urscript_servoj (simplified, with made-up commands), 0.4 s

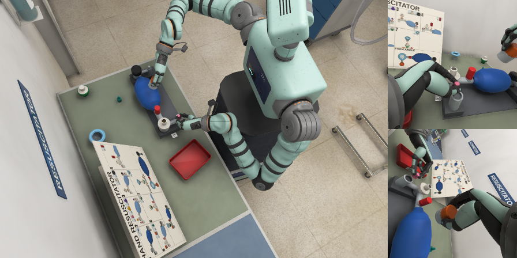R joints 45 62 -26 130 84 -68 14, 464 -133 192, 39 11 -91, 37 89 26, 28, tips 14 18 104, 20 59 105, 6 59 105. L joints 20 24 -42 137 19 -85 126, 403 5 106, 29 -77 -56, -93 -36 0, 2, tips 13 -28 104, 14 -48 106, 5 -38 53. Torso joints 235. Base. Camera 576 465 1156, -19 -34 -92, -95 30 8
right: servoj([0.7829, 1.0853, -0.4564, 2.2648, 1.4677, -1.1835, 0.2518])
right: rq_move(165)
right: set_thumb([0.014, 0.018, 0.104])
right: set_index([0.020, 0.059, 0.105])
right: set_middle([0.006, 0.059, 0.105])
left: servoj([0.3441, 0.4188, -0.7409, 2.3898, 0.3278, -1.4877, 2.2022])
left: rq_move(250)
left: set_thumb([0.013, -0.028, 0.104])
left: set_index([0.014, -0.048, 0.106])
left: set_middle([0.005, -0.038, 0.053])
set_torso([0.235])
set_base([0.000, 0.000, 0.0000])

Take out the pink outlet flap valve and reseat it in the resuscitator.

right: servoj([0.7822, 1.0846, -0.4566, 2.2639, 1.4671, -1.1828, 0.2506])
right: rq_move(212)
right: set_thumb([0.015, 0.035, 0.099])
right: set_index([0.019, 0.049, 0.104])
right: set_middle([0.006, 0.052, 0.103])
left: servoj([0.3238, 0.4122, -0.7742, 2.3682, 0.2583, -1.4117, 2.2081])
left: rq_move(255)
left: set_thumb([0.013, -0.033, 0.103])
left: set_index([0.014, -0.043, 0.105])
left: set_middle([0.005, -0.038, 0.055])
set_base([0.000, 0.000, 0.0002])
